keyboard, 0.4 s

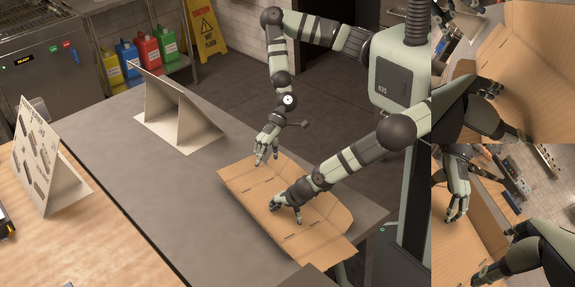R 29 976 1258, -19 96 -19, -66 -27 -70, 55, tips 18 -5 105, 13 87 105, 5 38 67, -8 34 60. L 77 1076 1100, -1 100 0, 61 1 -79, 81, tips 13 8 104, 18 -88 105, 3 -88 105, -11 -88 102. Base. Camera 1090, -8 58 81, 99 14 0

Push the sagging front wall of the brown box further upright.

R> d24 f5 w5 q2 z5 thumb -1 1 0 middle 1 -2 -4 ring 0 1 -2
